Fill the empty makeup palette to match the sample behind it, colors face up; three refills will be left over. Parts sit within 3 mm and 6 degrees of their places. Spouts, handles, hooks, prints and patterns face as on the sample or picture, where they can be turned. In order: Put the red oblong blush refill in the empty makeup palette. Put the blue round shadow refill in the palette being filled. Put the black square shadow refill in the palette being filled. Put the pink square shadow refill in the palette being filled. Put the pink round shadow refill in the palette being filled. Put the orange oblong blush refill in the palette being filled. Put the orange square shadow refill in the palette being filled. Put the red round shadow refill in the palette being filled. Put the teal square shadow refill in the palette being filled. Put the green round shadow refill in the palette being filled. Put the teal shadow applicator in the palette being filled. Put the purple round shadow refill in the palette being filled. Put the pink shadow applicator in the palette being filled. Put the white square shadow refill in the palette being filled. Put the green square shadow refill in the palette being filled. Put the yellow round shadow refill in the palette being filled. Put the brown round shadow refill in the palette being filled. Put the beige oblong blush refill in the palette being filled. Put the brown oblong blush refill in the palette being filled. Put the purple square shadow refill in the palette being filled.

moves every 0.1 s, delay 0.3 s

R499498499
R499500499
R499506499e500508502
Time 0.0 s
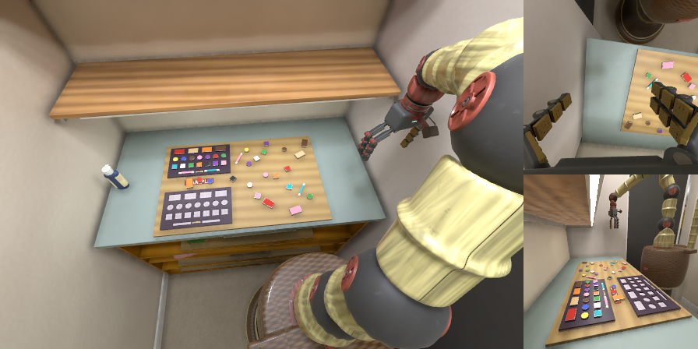C557 R592639368500600499404499472132e549526283

R499514498e500517501
R499522498e500524501
R500526499e501525503
R500526499e501524503
R499524499e501523502
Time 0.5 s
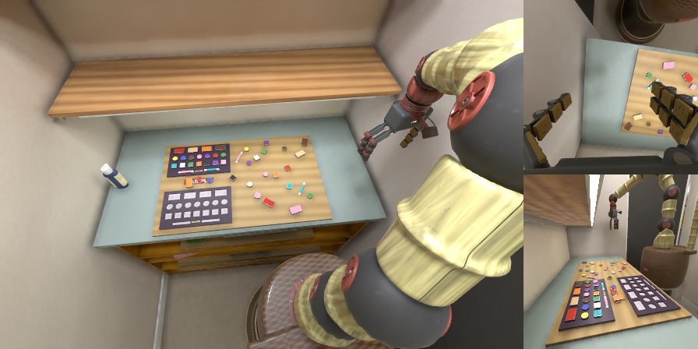C557 R592640368500600499404499472132e549527284

R499520498e500522501
R499520498e500522501
R499520498e500522501
R499520499e500522501
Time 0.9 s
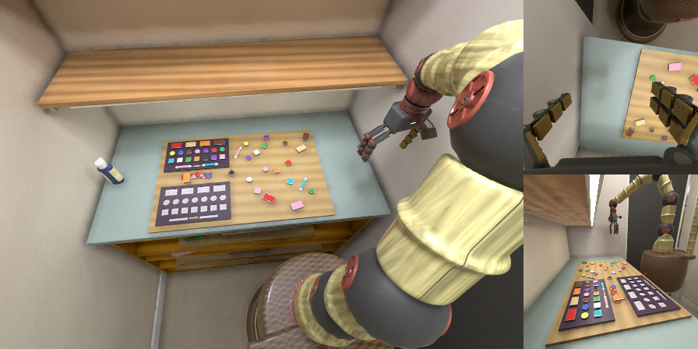C557 R592641368500600499404499472132e550528284

R499519499e500522501
R499515499e500522500
R499508498e499516499
hold
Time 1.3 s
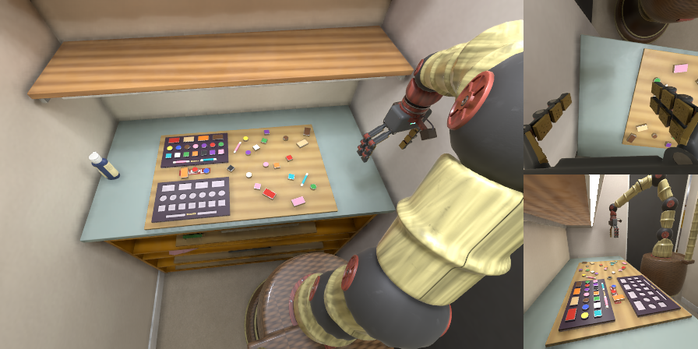C557 R592641368500600499404499472132e550527284

hold
R500499499
hold
hold
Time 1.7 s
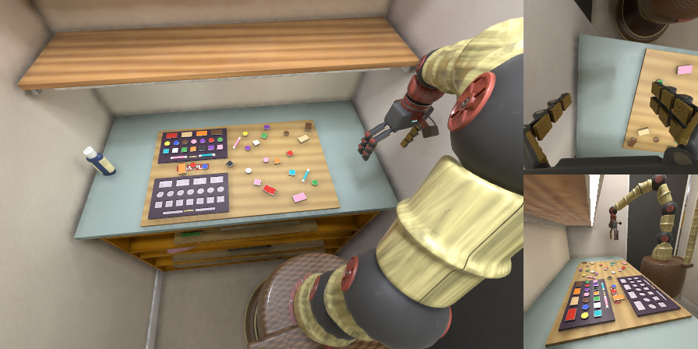C557 R592639368500600499404499472132e549526283

R493497498500500500460
R485495497501501500460
R472493496501502500460
R460493495500502500500
